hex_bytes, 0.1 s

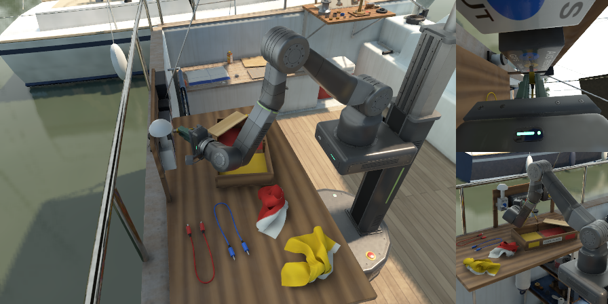R -198 600 801, -72 0 70, 0 -100 0, 11. Base. Camera 765, -4 66 75, 100 5 0

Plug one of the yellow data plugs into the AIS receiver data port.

81980680F800800800FFF800800800
